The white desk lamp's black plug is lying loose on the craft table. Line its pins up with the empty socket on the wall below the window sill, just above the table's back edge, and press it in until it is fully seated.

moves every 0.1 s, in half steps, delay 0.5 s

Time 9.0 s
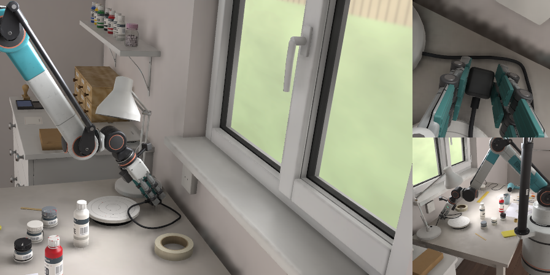C520 R476689634554580525558486420035e376556580

R504486500461456475500
R504486500459454474500
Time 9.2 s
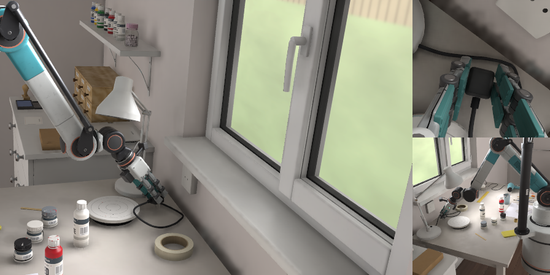C520 R477688634558578525567473431035e376556580

R504486500456452475500
R504486500454452474500
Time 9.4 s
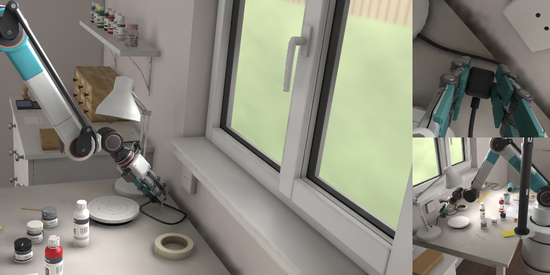C520 R478687634561575525574458447035e376555580

R506486502454452474500
R504486502454452476500
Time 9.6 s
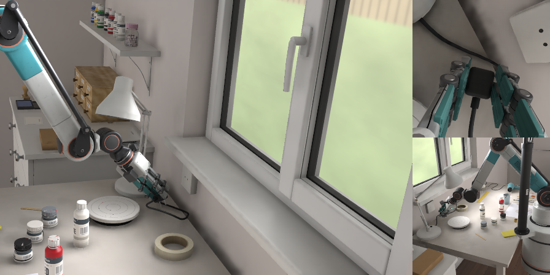C520 R479686633564573525576445467035e375555580

R504486500452452475500
R506486500452454475500
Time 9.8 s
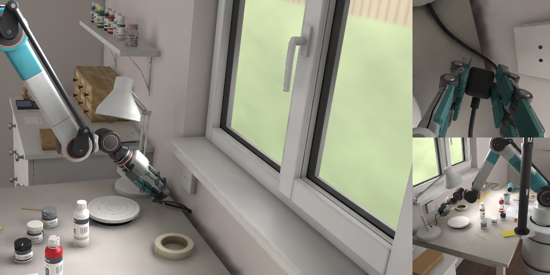C520 R479684634566571525574434491035e375555580

R505486504454454476500
R505486504454454476500
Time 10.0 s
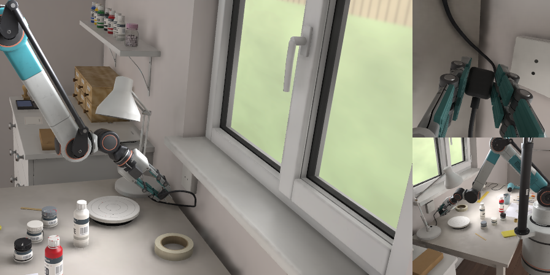C520 R480683634569568525566427517035e375555580

R506486502454456476500
R505486504455458477500
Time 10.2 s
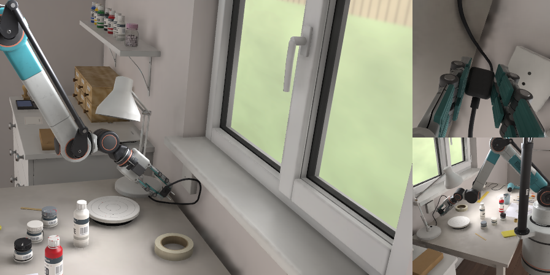C520 R481682634570567526554427541035e375555580

R505488504459460479500
R505488504461462479500
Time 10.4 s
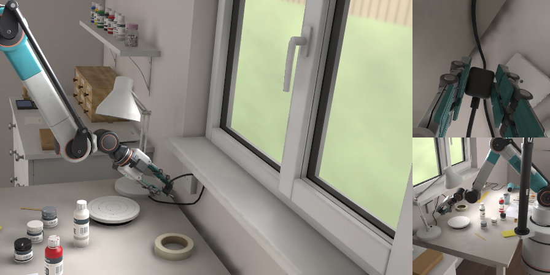C520 R482681634572565526538432563035e375555580

R507488505463464480500
R507488505464468483500
